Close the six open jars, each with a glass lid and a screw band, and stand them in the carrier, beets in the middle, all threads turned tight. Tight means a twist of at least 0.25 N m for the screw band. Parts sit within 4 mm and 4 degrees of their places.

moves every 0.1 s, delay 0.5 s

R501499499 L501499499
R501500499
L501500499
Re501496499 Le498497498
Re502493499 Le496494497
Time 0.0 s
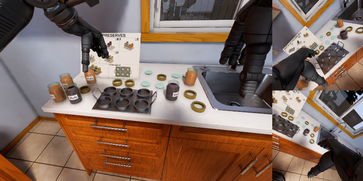C534 R545523300500600500532500595096t515488623i521606624m504606625r487607622l472604602e604496240 L469537351500600500468500405096t515512623i521394624m504394625r487393622l472396602e399532305 E519530

Re503490498 Le495491496
R501501498e503490499 Le495491495
Re503488498 L501500499e495490495
Re503487499 Le494489494
Re503485499 Le494487494
Re503484499 Le494486494
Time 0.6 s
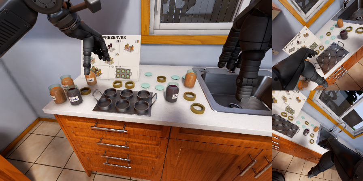C534 R545527302500600500532500595096t515488623i521606624m504606625r487607622l472604602e605497241 L470541353500600500468500405096t515512623i521394624m504394625r487393622l472396602e399533305 E519530

Re503483500 Le494486494
Re503483500 Le494485494
Re503483501 Le494485494
Re502483501 Le494485494
Re502483502 Le495485495
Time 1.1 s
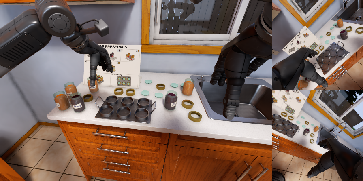C532 R547537306500600500532500595096t515488623i521606624m504606625r487607622l472604602e608500245 L471551357500600500468500405096t515512623i521394624m504394625r487393622l472396602e398538307 E519530

Re502483502 Le495484495
R501499499e502484503 Le495484496
Re502484503 L501499499e496485496
Re502485504 Le496486497
Re501487503 Le497488497
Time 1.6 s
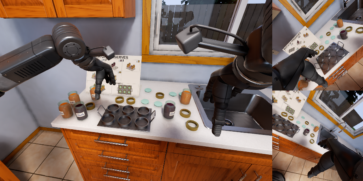C530 R548550309500600500532500595096t515488623i521606624m504606625r487607622l472604602e611504249 L472563360500600500468500405096t515512623i521394624m504394625r487393622l472396602e396542308 E519530

R501499499e501489503 L501498498e497490498
Re501492503 Le498492498
hold
Re500496501 Le499496499
R501498498
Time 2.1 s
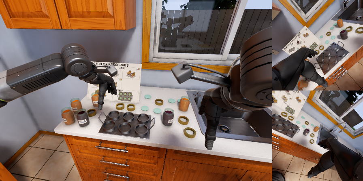C529 R548560311500600500532500595096t515488623i521606624m504606625r487607622l472604602e612508252 L473573362500600500468500405096t515512623i521394624m504394625r487393622l472396602e395547308 E519530

hold
hold
hold
hold
E489501
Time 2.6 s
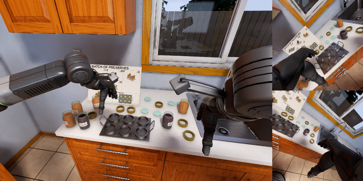C529 R549564311500600500532500595096t515488623i521606624m504606625r487607622l472604602e612509253 L473578362500600500468500405096t515512623i521394624m504394625r487393622l472396602e394547307 E519530

R501499499 E466502
E432504
E398505
E370507
E355507
E354508
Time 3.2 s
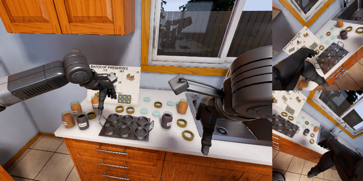C529 R545564313500600500529500596096t515488623i521606624m504606625r487607622l472604602e611509257 L468578361500600500472500404096t515512623i521394624m504394625r487393622l472396602e392547303 E517530

E366507
E391506
E427504
hold
hold
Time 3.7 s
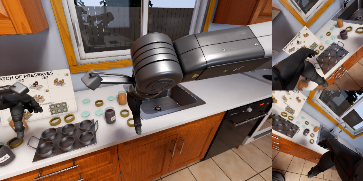C531 R487563322500600500467500594096t515488623i521606624m504606625r487607622l472604602e573508315 L397577315500600500533500406096t515512623i521394624m504394625r487393622l472396602e369546223 E481532

hold
hold
hold
hold
hold
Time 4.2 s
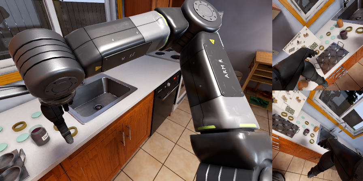C532 R453563308500600500433500574096t515488623i521606624m504606625r487607622l472604602e535507336 L372577267500600500567500426096t515512623i521394624m504394625r487393622l472396602e381546172 E458533

E506500
E522500
E547500
E577500
E605500
E630500
E651500
E667500
